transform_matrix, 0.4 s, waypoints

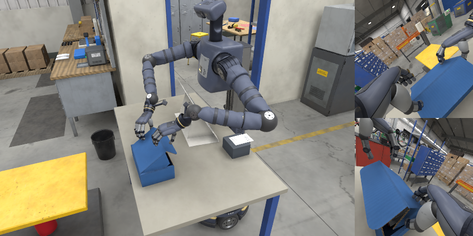R 514 158 953, 3 38 -92, 73 62 28, 56, tips 15 13 124, 21 85 126, 4 83 125, -12 78 122, -28 80 109. L 460 338 1028, 21 -14 -97, -96 18 -23, 54, tips 15 -13 124, 21 -82 126, 4 -81 125, -12 -82 121, -27 -84 109. Base. Camera 634 1272 1720, -22 -83 -51, -96 28 -5
right matrix: -0.682 0.731 0.025 0.514 0.682 0.623 0.383 0.158 0.264 0.279 -0.923 0.953; gripper: 0.056; thumb: 0.015 0.013 0.124; index: 0.021 0.085 0.126; middle: 0.004 0.083 0.125; ring: -0.012 0.078 0.122; little: -0.028 0.080 0.109
left matrix: -0.205 -0.956 0.208 0.460 -0.974 0.179 -0.137 0.338 0.094 -0.231 -0.969 1.028; gripper: 0.054; thumb: 0.015 -0.013 0.124; index: 0.021 -0.082 0.126; middle: 0.004 -0.081 0.125; ring: -0.012 -0.082 0.121; little: -0.027 -0.084 0.109
base: 0.000 0.000 0.000

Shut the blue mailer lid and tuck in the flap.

right matrix: -0.681 0.732 0.024 0.514 0.683 0.623 0.382 0.158 0.264 0.276 -0.924 0.952; thumb: 0.016 0.012 0.124; index: 0.021 0.083 0.126; middle: 0.004 0.081 0.125; little: -0.028 0.081 0.109
left matrix: 0.004 -0.971 0.238 0.450 -1.000 -0.009 -0.017 0.301 0.019 -0.238 -0.971 1.009; thumb: 0.015 -0.012 0.124
